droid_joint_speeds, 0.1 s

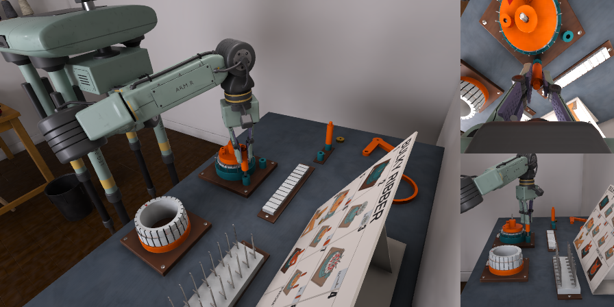R joints 58 106 -69 116 114 -101 -74, 620 28 121, -1 -1 -100, 68 74 -1, 16. Torso joints 577. Base. Camera 983 -438 516, -55 62 -55, 79 60 -11

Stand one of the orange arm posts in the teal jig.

[-0.02, -0.01, -0.02, 0.02, -0.02, 0.02, 0.02, 0.93, 0.000, 0.000, 0.000, 0.00]
